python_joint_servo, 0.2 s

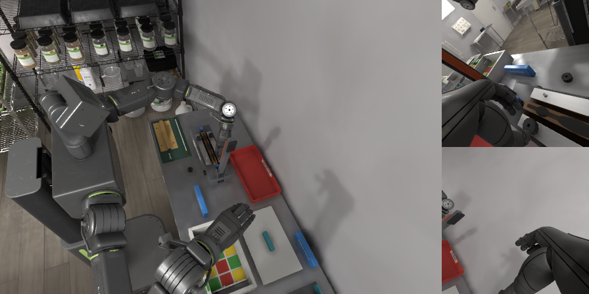R joints 148 96 -93 113 112 -75 0, 380 -371 1343, 44 24 -87, 76 41 50, 81, tips 13 -10 103, 18 89 104, 3 90 105, -11 90 102, -24 88 86. L joints 90 24 -106 61 137 -76 -95, 550 90 966, -1 -1 -100, 52 86 -1, 31, tips 12 -18 104, 20 -61 105, 6 -61 105, -8 -34 55, -18 -33 50. Torso joints 757. Base. Camera 232 -575 1978, 26 54 -80, 93 -35 7
right.servo_j([2.592, 1.682, -1.622, 1.981, 1.960, -1.308, 0.005])
right.gripper.move(0.081)
right.move_thumb(0.013, -0.010, 0.103)
right.move_index(0.018, 0.089, 0.104)
right.move_middle(0.003, 0.090, 0.105)
right.move_ring(-0.011, 0.090, 0.102)
right.move_little(-0.024, 0.088, 0.086)
left.servo_j([1.573, 0.424, -1.853, 1.063, 2.388, -1.330, -1.659])
left.gripper.move(0.031)
left.move_thumb(0.012, -0.018, 0.104)
left.move_index(0.020, -0.061, 0.105)
left.move_middle(0.006, -0.061, 0.105)
left.move_ring(-0.008, -0.034, 0.055)
left.move_little(-0.018, -0.033, 0.050)
torso.move(0.757)
base.move(0.000, 0.000, 0.000)

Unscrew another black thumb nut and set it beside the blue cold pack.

right.servo_j([2.591, 1.682, -1.623, 1.979, 1.960, -1.307, 0.003])
left.servo_j([1.581, 0.419, -1.868, 1.060, 2.390, -1.323, -1.662])
left.gripper.move(0.030)
left.move_thumb(0.012, -0.017, 0.104)
left.move_little(-0.017, -0.033, 0.049)
